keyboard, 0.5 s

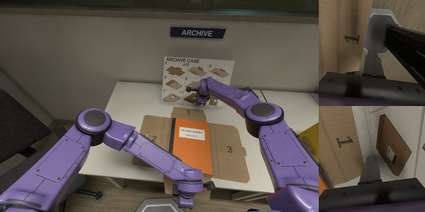R 249 680 579, -1 98 22, 10 -22 97, 0. L 96 678 59, 1 99 -17, -10 -17 -98, 0. Base. Head -2 50. Camera 717, 0 77 64, 100 0 0

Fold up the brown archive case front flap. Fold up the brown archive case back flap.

L> f1 s1
